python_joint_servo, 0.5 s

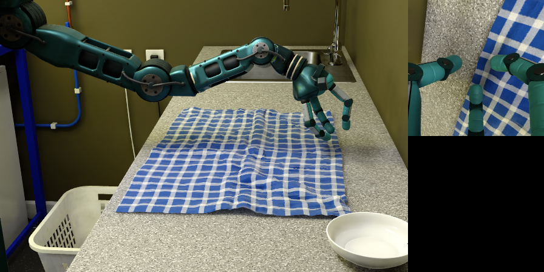R joints 42 60 51 -22 -47 -158, 593 -527 974, 24 -40 -88, -46 76 -47, 40, tips 0 -28 152, 24 14 152, -24 14 152. Torso joints 586. Camera -425 -1362 1432, 57 75 -34, 79 -62 -3
arm.servo_j([0.731, 1.051, 0.894, -0.385, -0.812, -2.756])
arm.gripper.move(0.040)
arm.move_thumb(0.000, -0.028, 0.152)
arm.move_index(0.024, 0.014, 0.152)
arm.move_middle(-0.024, 0.014, 0.152)
torso.move(0.586)

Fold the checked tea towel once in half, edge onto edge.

arm.servo_j([0.731, 1.061, 0.906, -0.377, -0.831, -2.768])
arm.gripper.move(0.041)
arm.move_thumb(0.000, -0.029, 0.152)
arm.move_index(0.025, 0.014, 0.152)
torso.move(0.563)
